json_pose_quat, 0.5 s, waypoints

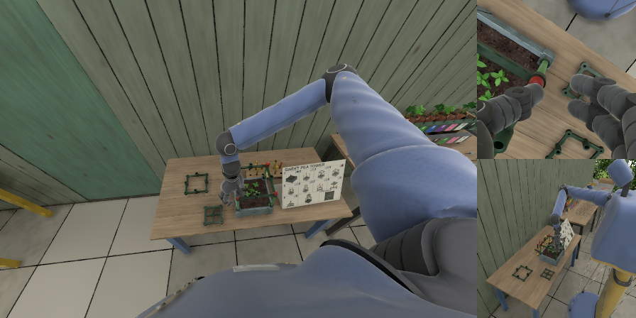R 513 -86 287, 0 -1 -100, -37 93 -1, 26, tips 0 -25 177, 15 24 178, -15 24 178. Base. Camera 133 -24 1037, 63 -15 -76, -23 -97 0
{"arm": {"position": [0.513, -0.086, 0.287], "rotation": [0.003, 0.190, -0.982, 0.006], "gripper": 0.026, "thumb": [0.000, -0.025, 0.177], "index": [0.015, 0.024, 0.178], "middle": [-0.015, 0.024, 0.178]}, "base": [0.000, 0.000, 0.000]}

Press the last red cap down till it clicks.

{"arm": {"position": [0.513, -0.084, 0.287], "gripper": 0.027}}
